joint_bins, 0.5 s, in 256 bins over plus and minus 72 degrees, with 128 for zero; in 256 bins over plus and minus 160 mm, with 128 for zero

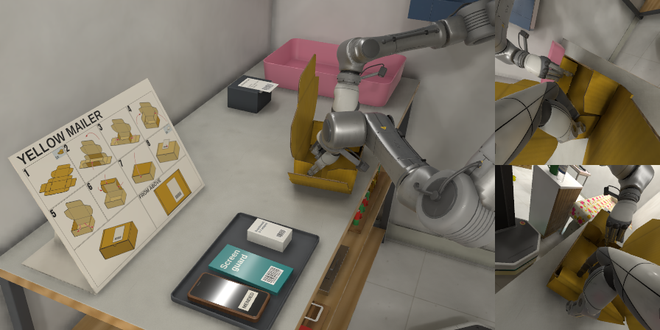R joints 37 35 -52 84 76 -68 -61, 580 -165 827, 3 -15 -99, -19 97 -15, 33, tips 13 19 134, 16 89 135, 7 47 80, -11 44 71. L joints 20 25 -49 97 32 -44 -45, 589 53 831, 50 2 -86, -5 100 0, 0, tips 17 -42 134, 18 -54 135, 7 -49 68, -11 -47 60. Torso joints 881. Base. Camera 210 1111 1512, 40 -75 -52, -88 -48 2

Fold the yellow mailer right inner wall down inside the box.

126 129 133 124 139 129 116 74 128 130 128 129 130 128 128 128 128 128 128 128 128 128 128 128 128 128 128 0 128 128 128 128 128 128 128 128 128 128 128 128 128 128 128 128
